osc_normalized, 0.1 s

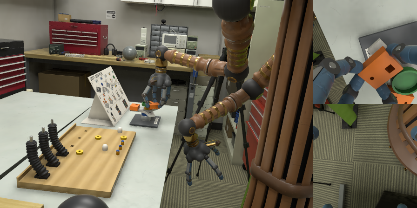R 361 16 620, 5 -52 -85, -13 84 -52, 195, tips 0 -110 179, 109 0 179, 0 109 179, -109 0 179. L 681 116 871, 0 -1 -100, 14 99 -1, 56, tips 0 62 179, 18 0 178, 0 -14 178, -42 0 179. Base. Camera -601 907 1311, 82 -50 -28, -50 -86 7

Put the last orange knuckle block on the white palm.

[0.000, 0.000, 0.000, 0.000, 0.000, 0.000, -1.00, 0.000, 0.000, 0.000, 0.000, 0.000, 0.000, 0.000, 0.000, 0.000, 0.000, 0.000, 0.000, -0.001, -0.001, -0.015, 0.005, -0.003, 0.007, 0.58, 0.000, 0.000, 0.000, 0.000, 0.000, 0.000, 0.000, 0.000, 0.000, 0.000, 0.000, 0.000, 0.000, 0.000, 0.000]
